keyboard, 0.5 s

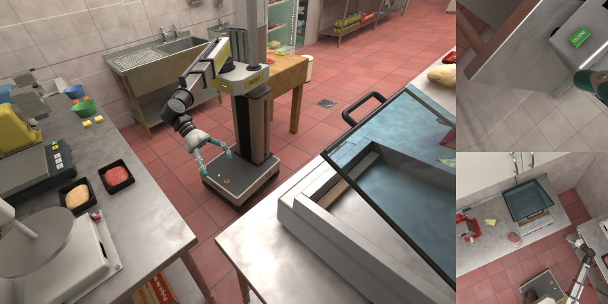R -100 528 533, 56 63 -53, 57 -76 -31, 142, tips 0 -99 137, 46 26 147, -86 50 138. Camera 704, -8 66 75, 99 11 0

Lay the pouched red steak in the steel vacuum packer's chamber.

> d132 r57 w14 k7 q1 l15
